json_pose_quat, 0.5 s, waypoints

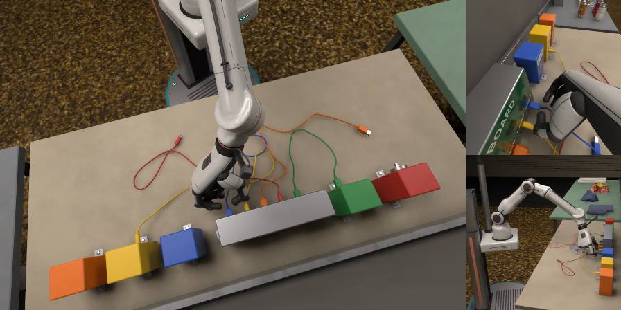R 732 -368 862, 55 1 -84, -40 -87 -28, 15, tips 25 41 155, 24 92 157, 9 62 105, -14 57 94, -30 55 84. Base. Camera 815 -380 1510, -29 16 -94, 60 80 -4
{"arm": {"position": [0.732, -0.368, 0.862], "rotation": [0.079, -0.928, 0.239, -0.275], "gripper": 0.015, "thumb": [0.025, 0.041, 0.155], "index": [0.024, 0.092, 0.157], "middle": [0.009, 0.062, 0.105], "ring": [-0.014, 0.057, 0.094], "little": [-0.030, 0.055, 0.084]}, "base": [0.000, 0.000, 0.000]}

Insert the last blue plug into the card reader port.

{"arm": {"position": [0.705, -0.354, 0.902], "rotation": [0.027, -0.892, 0.365, -0.266], "gripper": 0.014, "thumb": [0.025, 0.040, 0.154], "index": [0.025, 0.093, 0.156], "middle": [0.009, 0.061, 0.106]}}
